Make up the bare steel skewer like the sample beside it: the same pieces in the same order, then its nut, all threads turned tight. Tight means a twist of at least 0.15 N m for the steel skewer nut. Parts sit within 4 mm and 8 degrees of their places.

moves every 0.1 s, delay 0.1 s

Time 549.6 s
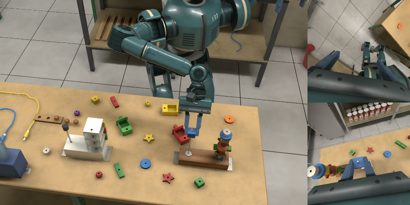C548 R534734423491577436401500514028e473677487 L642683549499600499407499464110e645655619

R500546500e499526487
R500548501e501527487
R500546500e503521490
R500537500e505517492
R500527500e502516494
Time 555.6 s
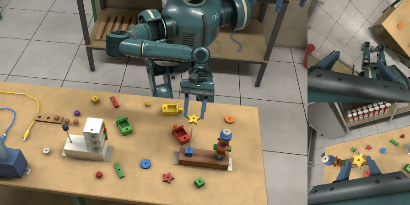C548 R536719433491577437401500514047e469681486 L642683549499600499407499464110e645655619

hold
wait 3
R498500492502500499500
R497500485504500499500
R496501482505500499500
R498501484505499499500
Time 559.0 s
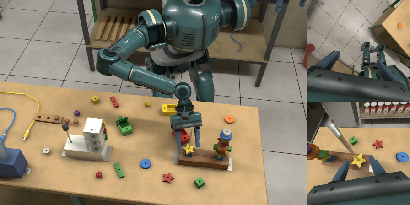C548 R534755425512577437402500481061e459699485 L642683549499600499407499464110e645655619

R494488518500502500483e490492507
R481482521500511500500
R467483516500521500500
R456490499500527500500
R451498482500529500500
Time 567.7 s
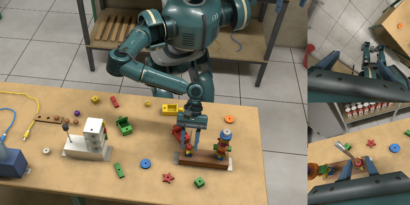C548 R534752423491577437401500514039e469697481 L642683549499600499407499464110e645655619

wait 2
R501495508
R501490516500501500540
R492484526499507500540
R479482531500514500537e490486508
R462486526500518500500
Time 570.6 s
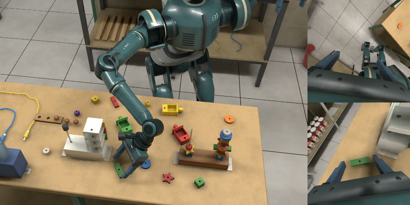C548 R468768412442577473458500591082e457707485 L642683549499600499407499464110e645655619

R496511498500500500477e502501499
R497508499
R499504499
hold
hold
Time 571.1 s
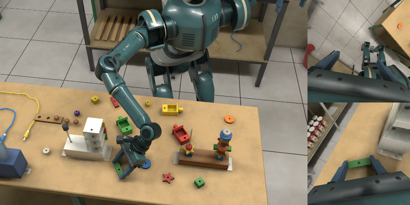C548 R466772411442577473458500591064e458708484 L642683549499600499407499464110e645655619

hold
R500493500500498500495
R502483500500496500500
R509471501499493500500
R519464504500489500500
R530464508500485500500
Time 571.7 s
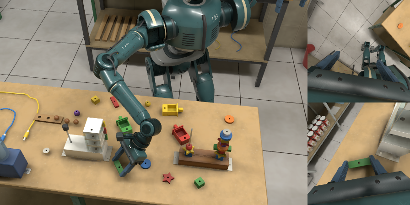C548 R469764412444577468451500587064e454704487 L642683549499600499407499464110e645655619

R538467511500484501500
R542469513500484501500
R543468515501484500500e503483502
R541468516501483500500
R540467517500483500500
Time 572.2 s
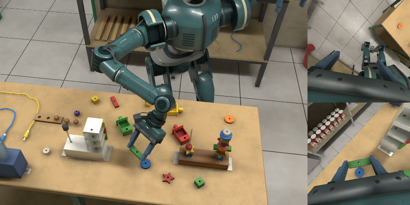C548 R489746418455577454428500569064e454696488 L642683549499600500407499464110e645655619

R539467517500484500500
R540465518500484499500
R540466518501484499500
R541467518501483500500e511482500
R542469516500483500500e513481500
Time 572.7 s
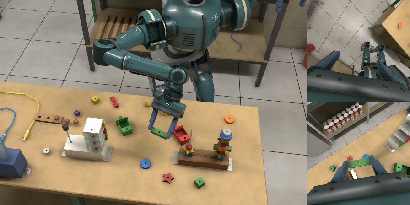C548 R509729428471577443411500545064e458689489 L642683549499600499407499464110e645655619

R544471514500484500500
R545481509500485500500
R544492502500486500500
R532500494500489500500
R519502489500492500500
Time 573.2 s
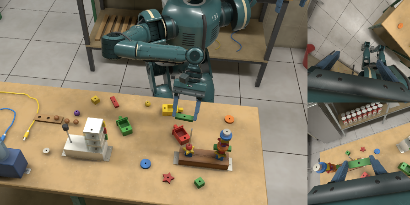C548 R530719432486577437402500521064e466683487 L642683549499600499407499464110e645655619

R508502491500496499500
hold
hold
hold
R498500494502500500500
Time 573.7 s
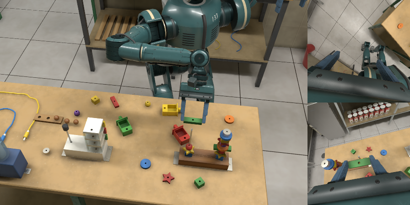C548 R535719429491577436401500514064e469684485 L642683549499600499407499464110e645655619

R497500488504500500500
R498501486505500499500
R498501488505500499500
R499501491
R499502495502500500500
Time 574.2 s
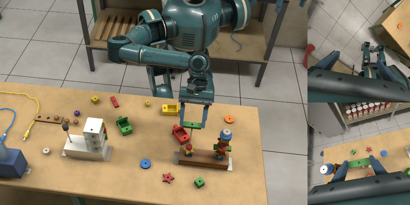C548 R534719423492581442401500514064e471685484 L642683549499600499407499464110e645655619

R500503498
R500504499
R500506499
R499508499
R499508499
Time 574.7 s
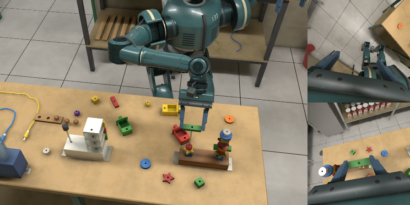C548 R534722423492582443401500514064e471686484 L642683549499600499407499464110e645655619

R500509499
R500512500495499500500
R500516502491499501500e494503501
R500522502493500501500
R500527501
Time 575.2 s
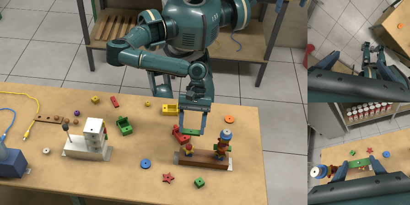C548 R534728423491577437401500514064e469688484 L642683549499600499407499464110e645655619

R500535500
R500535500
R500530501
R500521500
R500513500
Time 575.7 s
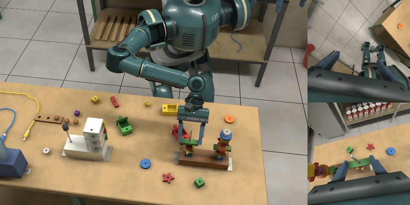C548 R534745423491577436401500514064e469695481 L642683549499600499407499464110e645655619

R500506500500500500514
hold
hold
hold
hold
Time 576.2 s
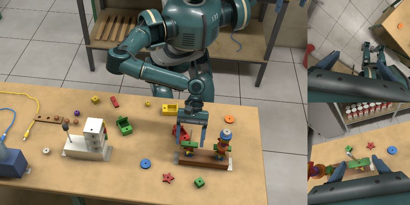C548 R534746423491577436401500514078e469695481 L642683549499600499407499464110e645655619

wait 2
R502494511
R505488523500499500482e498489504
R513486535500497500500
R522490543500494500500
R531499546500493500500
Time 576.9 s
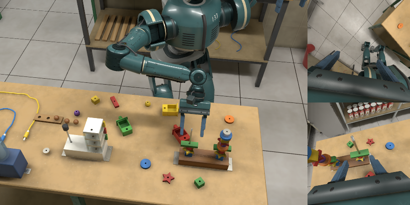C548 R539742436494577436400500510060e469691482 L642683549499600499407499464110e645655619

R536507543500493500500
R540514541501492500500e533497492
R541516539501492500500e538498492
R543518538500492500500e544500493
R543520537500492500500
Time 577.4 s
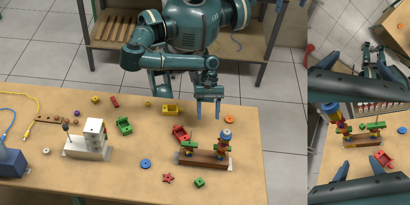C548 R559748457502576436400500496060e487690479 L642683549500600500407499464110e645655619

R542523536500492500500
R541524534500492500500
R540528530500492499500
R535530524501493499500
R524528515501495500500e528515502
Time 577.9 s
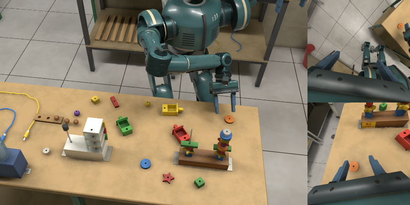C548 R580761473511577437402500483060e510697478 L642683549499600499407499464110e645655619

R512521506500496500500e514509501
R504512500
hold
hold
R500499500
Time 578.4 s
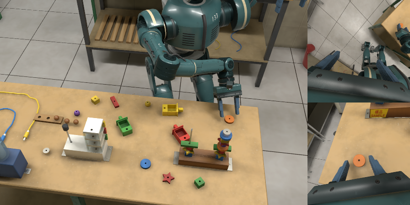C548 R583767475513577437402500479060e514700478 L642683549499600499407499464110e645655619

hold
R500500500
R500502499
R501506496
R501509494
R501510494
R501509495500500500477
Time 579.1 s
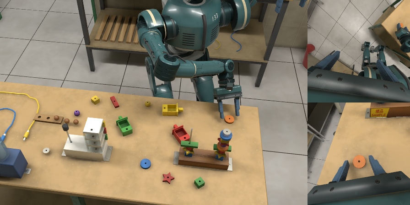C548 R583769473513577437402500479060e514701478 L642683549499600499407499464110e645655619

R501505497
R500502499
R500501500
hold
hold
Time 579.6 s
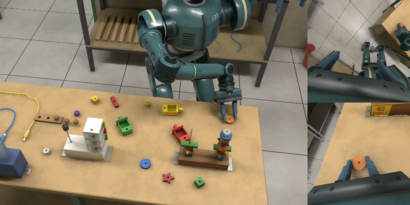C548 R584772472513576437402500479040e514703477 L642683549499600499407499464110e645655619

hold
R500501500500500500496
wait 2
R499493500
R498484499501501500500
R491472493500503500500
R483465487500505500500
R476461480500506500500e471476501
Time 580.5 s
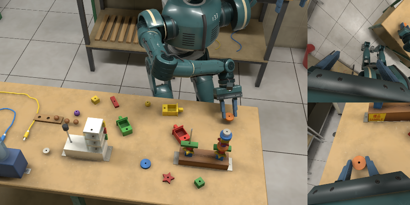C548 R580762470511577437401500483040e508697477 L642683549499600499407499464110e645655619

R471463476500507500500e467477502
R467464474500507500500
R465467473500507501500
R466468473500507501500
R465468472500507500500
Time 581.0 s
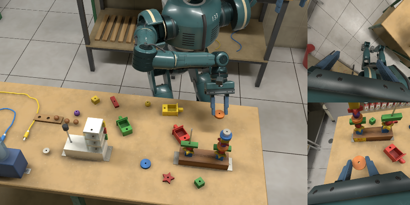C548 R563744457503577436400500495040e490688479 L642683549499600499407499464110e645655619

R465469472500507500500
R464469472500507500500
R465470473499507501500e473491510
R466470472499507501500e474491511
R468471472500506500500
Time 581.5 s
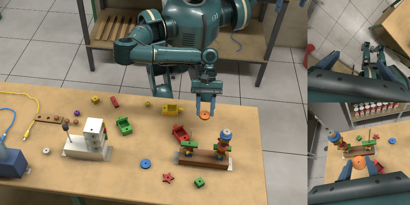C548 R545728442495577436400500507040e474684483 L642683549499600499407499464110e645655619

R471475473500506500500
R478482478500505500500
R487489484
R494495491
R498498497499501500500
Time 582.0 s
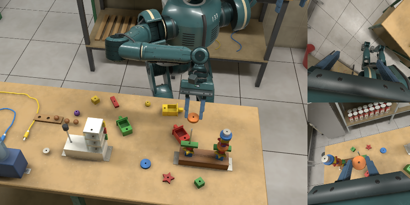C548 R535719432491577437401500513040e468684486 L642683549499600499407499464110e645655619

R500500500
hold
hold
hold
R499501492502500500500
R498501484504500500500
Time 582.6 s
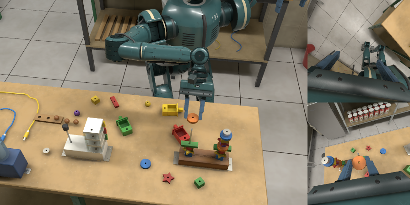C548 R535719432491577436401500514040e469684485 L642683549499600499407499464110e645655619

R497501480506500499500
R497501482505500499500
R498501487503500499500
R499502493502500500500
R500503497
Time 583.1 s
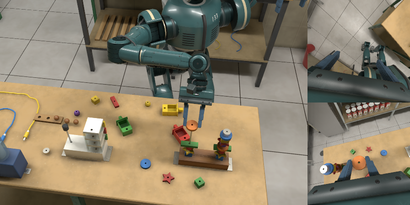C548 R534720424492581443401500514040e471685484 L642683549499600499407499464110e645655619

R500504499
R500505499
R500507499
R499508499
R499510499
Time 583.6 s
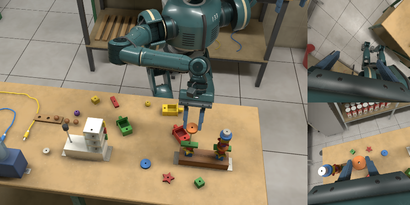C548 R534723423492582443401500514040e471687483 L642683549499600499407499464110e645655619

R500512500495499500500
R501515502491499501500
R500520502493500501500e496504500
R500524501
R500529500
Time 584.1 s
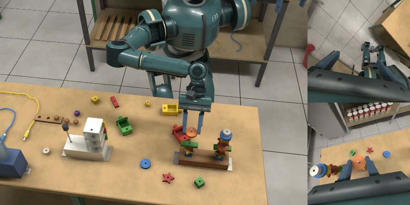C548 R534731423491577437401500514040e469689483 L642683549499600499407499464110e645655619

R500530500
R500525500
R500518500
R500510500
R500505501500500500515
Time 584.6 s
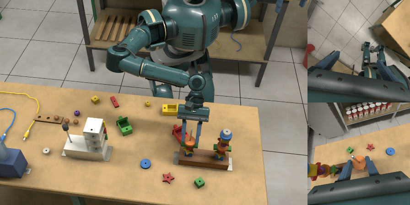C548 R534743423491577437401500514040e469694482 L642683549499600499407499464110e645655619

hold
hold
hold
hold
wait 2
R501496506
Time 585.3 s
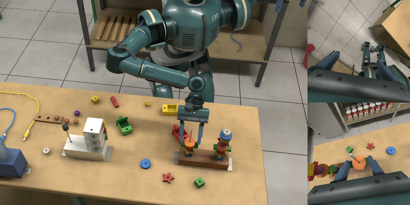C548 R534743423491577437401500514055e469694482 L642683549499600499407499464110e645655619

R501492515
R494487527
R484487535500501500490
R471491535500502500500e470496516
R460498533500503500500e461501521
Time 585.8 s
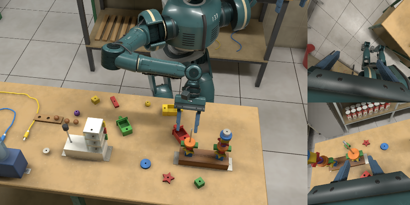C548 R528738437490576436401500515045e461692486 L642683549499600499407499464110e645655619

R453503528
R449506525501502500500
R449507522501502501500
R448508522501503501500
R449509521
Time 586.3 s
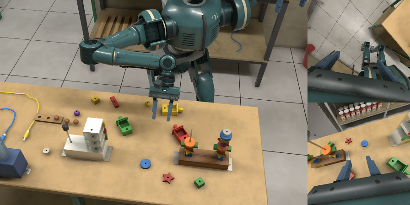C548 R503741450488577437402500519045e437701502 L642683549499600499407499464110e645655619

R448509520500502500500
R448509520500503500500
R449508521
R449508521500502501500e479542561
R449509520500502501500
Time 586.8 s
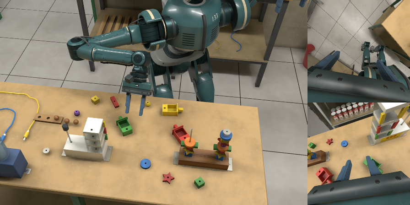C548 R477745461486577437402500522045e421720530 L642683549499600499407499464110e645655619

R448510520501503500500
R449509521501503500500
R449509521e508532561
R448509521500502500500e514529557
R449509520500502500500e516523552
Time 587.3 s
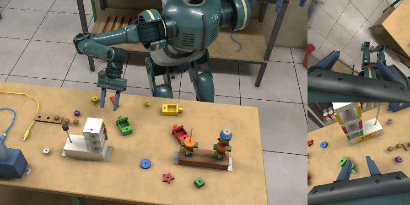C548 R450750471484577438403500526045e422738563 L642683549499600499407499464110e645655619

R449510520500502501500e517516547
R449512520500502501500e519515541
R452513519500502500500e518511533
R461514514500502500500e514508523
R469515509e507496519
